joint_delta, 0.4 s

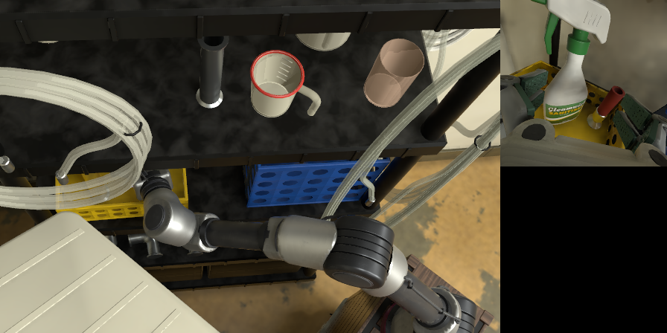R joints -21 36 95 -99 47 127, 1049 49 170, 81 -46 -37, -49 -87 0, 112. Camera 592 395 1458, 16 -34 -93, -78 -62 9

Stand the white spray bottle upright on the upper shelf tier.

R527569398498473482500
